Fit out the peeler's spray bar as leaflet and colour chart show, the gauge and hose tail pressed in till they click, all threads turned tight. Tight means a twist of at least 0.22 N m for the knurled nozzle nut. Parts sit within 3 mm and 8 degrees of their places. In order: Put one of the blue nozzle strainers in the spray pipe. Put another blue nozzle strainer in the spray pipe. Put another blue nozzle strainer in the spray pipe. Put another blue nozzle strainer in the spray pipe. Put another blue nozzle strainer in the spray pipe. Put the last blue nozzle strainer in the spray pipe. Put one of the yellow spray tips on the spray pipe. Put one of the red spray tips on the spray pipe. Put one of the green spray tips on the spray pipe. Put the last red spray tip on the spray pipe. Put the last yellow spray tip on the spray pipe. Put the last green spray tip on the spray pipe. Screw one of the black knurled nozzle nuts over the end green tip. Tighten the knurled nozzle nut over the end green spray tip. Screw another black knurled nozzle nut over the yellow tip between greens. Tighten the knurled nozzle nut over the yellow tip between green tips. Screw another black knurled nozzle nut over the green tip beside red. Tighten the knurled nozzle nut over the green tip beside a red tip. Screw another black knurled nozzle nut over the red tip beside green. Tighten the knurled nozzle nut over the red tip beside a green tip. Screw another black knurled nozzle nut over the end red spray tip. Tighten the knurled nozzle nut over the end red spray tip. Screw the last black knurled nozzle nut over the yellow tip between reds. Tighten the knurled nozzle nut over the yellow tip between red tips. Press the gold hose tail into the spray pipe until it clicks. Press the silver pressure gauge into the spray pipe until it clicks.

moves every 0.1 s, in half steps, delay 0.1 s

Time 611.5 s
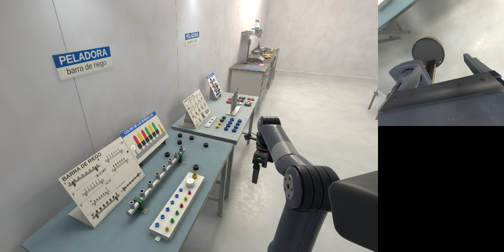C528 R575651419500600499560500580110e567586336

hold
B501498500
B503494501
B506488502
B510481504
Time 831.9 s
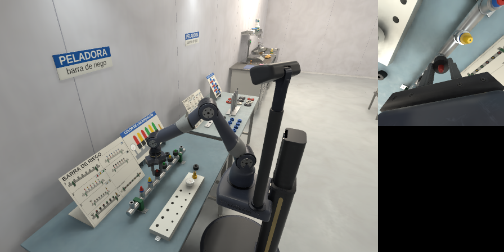C528 R453708490500600500413500451035e524604488

R502500500500550500492
R502500500500594500500
R504500501500614500500
R504500501498620500500
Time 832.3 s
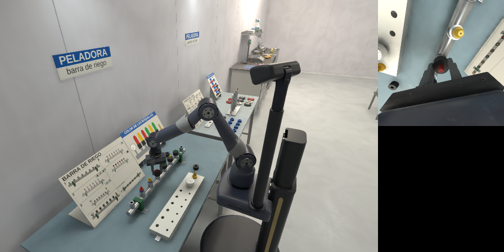C528 R453708490500600500401500485035e524604488

R504500501498620500500
R504500501498620500500
R502500500498618500500
R502500500498620500500
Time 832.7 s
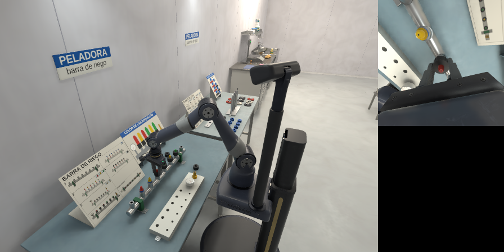C528 R453708490500600501434500575035e524603487

R502500500498620500500
R502500500498618500500
R502500500498622501500
R502500500498620501500
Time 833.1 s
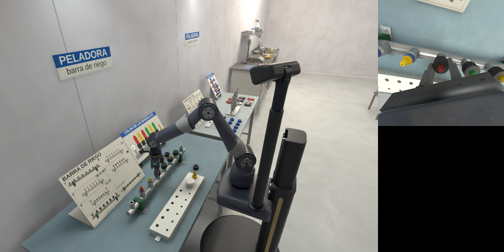C528 R453708490500600501507499600035e524604487

R502500500498622501500
R502500500498620501500
R502500500498618501500
R502500500497620503500
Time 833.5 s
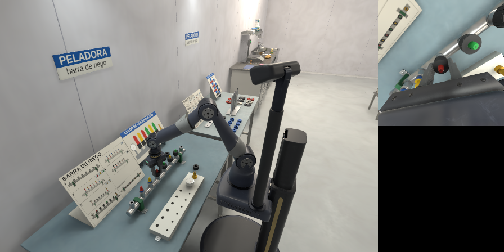C528 R453708490501600501582498557035e524604487

R502500500497622503500
R502500500498618501500
R502500500500598502500
R502500500500578502500
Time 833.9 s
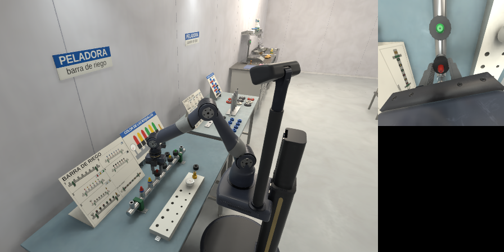C528 R453708490501600500596499472035e524604488

R502500500500558502500
R503500503500544500500
R503498503500524500500
hold
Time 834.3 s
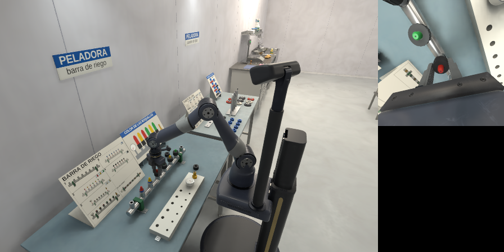C528 R453708490500600500573500432036e524604488

R502498500
hold
R502498500500506500500
R502498500500522500500
R502498500500536500500
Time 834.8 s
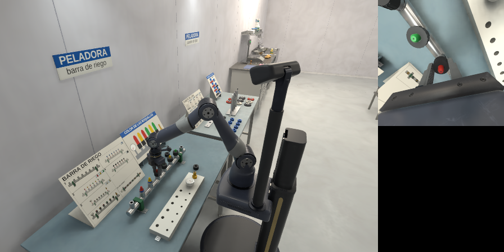C528 R453708490500600500572500430036e524604488

R502498500500528502500
hold
R502498500500504500500
hold
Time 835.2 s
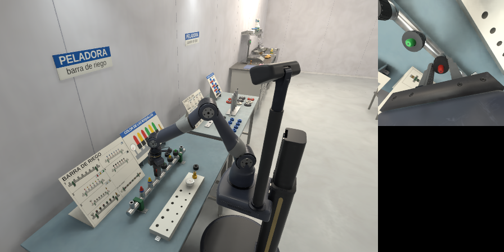C528 R453708490500600500560500420036e524603488

hold
R502498500500502500518
hold
hold
hold
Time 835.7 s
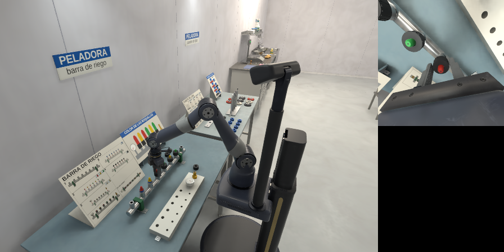C528 R453708490500600500559500419051e524604488

R501496502
R503478503
R503454503
R504430507500496500500
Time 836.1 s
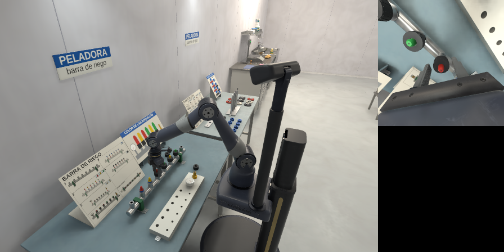C528 R453705490500600500559500419054e526602488

R504422517500488500500
R506440543500474500500
R508472568500460500500
R509498589500446500500
